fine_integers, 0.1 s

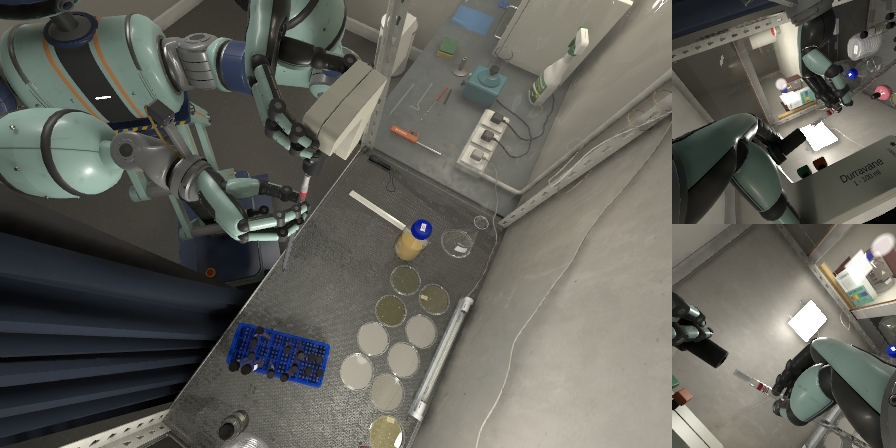R 553 376 551, 1 98 -21, 100 -1 0, 3, tips 15 37 124, 24 54 125, 6 55 125, -10 43 56. L 519 432 685, 64 70 -30, -73 69 5, 96, tips 18 24 118, 22 -105 125, 5 -106 126, -11 -107 121. Camera 751 368 945, -37 13 -92, 22 97 5
55341,37643,55103,-13697,-13638,-11083,278,1463,3679,12369,2426,5384,12535,565,5529,12503,-1009,4275,5592,51949,43165,68497,-7257,17737,6039,9600,1763,2365,11848,2168,-10465,12457,492,-10586,12592,-1139,-10731,12136

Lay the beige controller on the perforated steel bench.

55234,37704,55578,-13908,-13427,-10800,0,1611,5219,11794,2127,4548,12228,543,4869,12180,-1007,4226,5599,51917,43139,68543,-7248,17740,6050,9600,1061,-235,12448,2007,-7302,12877,611,-8347,12676,-1028,-9569,12370
